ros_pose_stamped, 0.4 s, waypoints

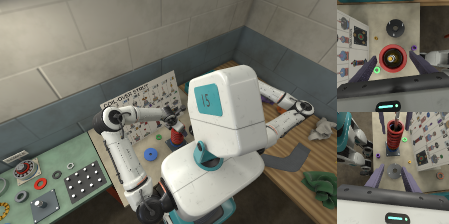R 357 -315 1031, 7 57 -82, 99 -12 0, 56. L 377 -95 969, 9 -38 -92, -97 -25 0, 108. Base. Camera -60 246 1856, 52 -31 -80, -50 -87 2
right_pose: {position: {x: 0.3571, y: -0.3151, z: 1.0312}, orientation: {x: -0.714, y: -0.633, z: -0.224, w: 0.198}}
right_gripper: {position: 0.0563}
left_pose: {position: {x: 0.3765, y: -0.0951, z: 0.9691}, orientation: {x: 0.774, y: -0.601, z: 0.156, w: 0.122}}
left_gripper: {position: 0.1076}
base: {forward: 0.0000, left: 0.0000, turn_left: 0.000}

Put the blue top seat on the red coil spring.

right_pose: {position: {x: 0.3570, y: -0.3151, z: 1.0315}, orientation: {x: -0.714, y: -0.633, z: -0.224, w: 0.198}}
left_pose: {position: {x: 0.3691, y: -0.0667, z: 1.0177}, orientation: {x: 0.769, y: -0.612, z: 0.144, w: 0.116}}
left_gripper: {position: 0.1077}
